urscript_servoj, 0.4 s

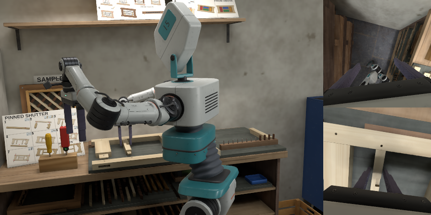R joints 90 34 -105 67 -84 76 82, 575 -263 44, 0 0 -100, -77 -64 0, 48. L joints 147 81 -115 110 -71 116 -86, 330 420 306, 0 0 -100, 88 -47 0, 128. Torso joints 333. Base. Camera -506 1307 620, 46 -87 -19, -89 -46 -4
servoj([1.5750, 0.6002, -1.8401, 1.1737, -1.4659, 1.3244, 1.4317]) # right
rq_move(160) # right
servoj([2.5596, 1.4174, -2.0077, 1.9268, -1.2312, 2.0214, -1.5076]) # left
rq_move(0) # left
set_torso([0.333])
set_base([0.000, 0.000, 0.0000])

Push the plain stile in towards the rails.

servoj([1.6484, 0.6400, -1.8260, 1.2969, -1.4609, 1.3993, 1.4243]) # right
rq_move(116) # right
set_base([0.000, 0.000, 0.0004])
